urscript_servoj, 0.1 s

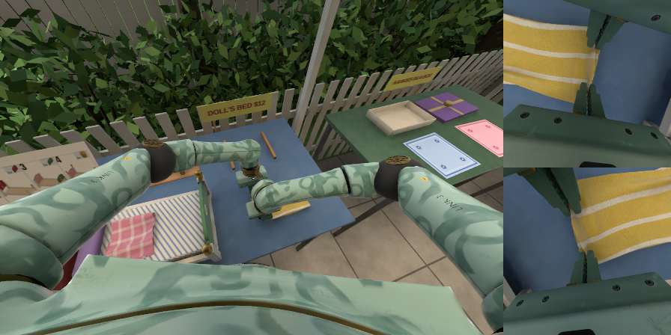R joints 66 12 -113 95 72 -77 99, 339 -13 855, 12 4 -99, 36 -93 0, 3. L joints 66 5 -103 54 118 -81 -87, 416 21 856, -30 -12 -95, -37 93 1, 4. Torso joints 457. Base. Head 4 54. Camera 105 5 1484, 58 4 -81, 8 -100 0
servoj([1.1540, 0.2167, -1.9699, 1.6648, 1.2640, -1.3423, 1.7209]) # right
rq_move(247) # right
servoj([1.1484, 0.0838, -1.7920, 0.9441, 2.0636, -1.4214, -1.5220]) # left
rq_move(245) # left
set_torso([0.457])
set_base([0.000, 0.000, 0.0000])
set_head([0.0767, 0.9488])

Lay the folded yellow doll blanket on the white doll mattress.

servoj([1.2327, 0.2660, -1.9740, 1.7631, 1.3191, -1.3661, 1.7443]) # right
rq_move(255) # right
servoj([1.2023, 0.0771, -1.7849, 0.9907, 2.1006, -1.4673, -1.4563]) # left
rq_move(241) # left
set_base([0.000, 0.000, -0.0003])
